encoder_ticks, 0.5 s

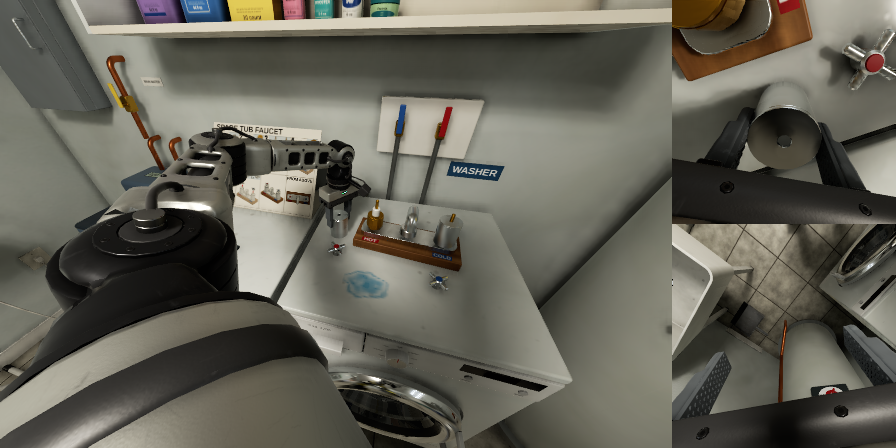R joints -12 133 38 94 -45 104 -151, 358 -310 420, 0 0 -100, 0 100 0, 110. L joints 77 75 -89 74 -90 79 -87, 426 528 55, 0 0 -100, -100 -6 0, 57. Torso joints 439. Base. Head 55 38. Camera 90 70 475, 46 64 -61, 82 -58 0
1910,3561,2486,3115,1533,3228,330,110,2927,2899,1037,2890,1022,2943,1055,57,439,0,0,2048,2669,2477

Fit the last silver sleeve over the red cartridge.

1911,3560,2486,3115,1533,3228,330,110,2944,2906,1048,2899,1019,2969,1058,47,439,0,0,2048,2669,2477
